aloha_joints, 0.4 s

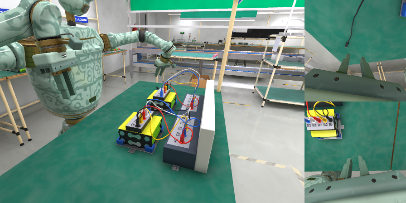R joints 85 82 -47 132 150 -133 89, 370 -348 252, 15 2 -99, 19 -98 1, 20. L joints 119 58 -119 99 145 -127 49, 430 396 135, -37 24 -90, -56 -83 1, 32. Torso joints 266. Base. Camera 752 -695 431, -29 86 -41, 95 32 1
[2.075, 1.017, -2.072, 1.734, 2.527, -2.223, 0.847, 0.29, 1.479, 1.423, -0.824, 2.306, 2.611, -2.318, 1.549, 0.18, 0.266, 0.000, 0.000, 0.000]

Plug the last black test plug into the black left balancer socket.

[2.017, 0.958, -2.175, 1.712, 2.489, -2.366, 0.784, 0.29, 1.480, 1.422, -0.825, 2.306, 2.612, -2.319, 1.550, 0.18, 0.266, 0.000, 0.000, 0.000]
